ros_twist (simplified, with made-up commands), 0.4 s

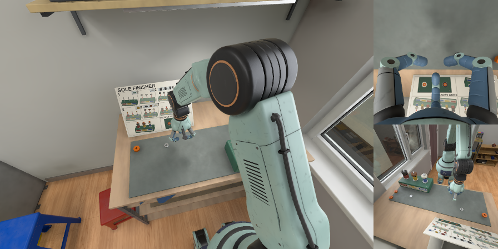R 477 131 926, -1 0 -100, 48 88 -1, 36, tips 0 -26 132, 23 13 132, -22 13 132. Base. Camera 48 194 1534, 63 -13 -76, -21 -98 0

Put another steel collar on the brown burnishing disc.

twist: {linear: {x: 0.078, y: 0.179, z: -0.120}, angular: {x: -0.02, y: 0.00, z: -0.02}}
gripper: {position: 0.036}
thumb: {thumb_x: 0.000, thumb_y: 0.000, thumb_z: 0.000}
index: {index_x: 0.000, index_y: 0.000, index_z: 0.000}
middle: {middle_x: 0.000, middle_y: 0.000, middle_z: 0.000}
cmd_vel: {linear: {x: 0.000, y: 0.000}, angular: {z: 0.000}}
